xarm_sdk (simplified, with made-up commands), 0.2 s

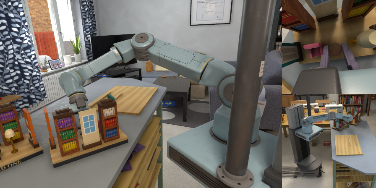R 392 434 61, -64 3 -77, 6 100 -1, 30. Camera -281 599 393, 80 -50 -32, -54 -84 -4
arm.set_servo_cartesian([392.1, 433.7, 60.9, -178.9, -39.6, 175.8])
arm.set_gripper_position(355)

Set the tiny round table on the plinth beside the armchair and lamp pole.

arm.set_servo_cartesian([392.2, 433.8, 55.1, -178.8, -39.6, 175.8])
arm.set_gripper_position(298)
